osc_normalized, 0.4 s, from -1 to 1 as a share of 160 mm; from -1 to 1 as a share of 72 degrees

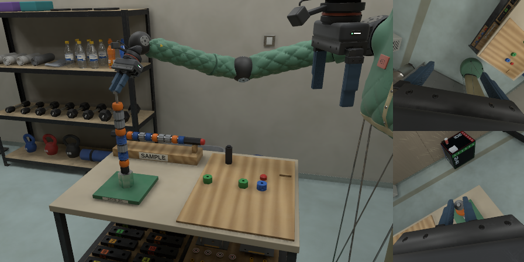R 1078 -178 1207, 45 54 -71, 77 -64 0, 21. L 574 445 1343, 0 0 -100, 0 -100 0, 110. Base. Camera 861 1014 1503, -6 -93 -37, -100 7 -2

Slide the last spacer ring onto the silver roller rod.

[-0.001, -0.001, -0.199, 0.002, -0.001, 0.000, 0.78, 0.003, -0.002, 0.000, 0.000, 0.000, 0.000, -1.00, 0.000, 0.000, 0.000]
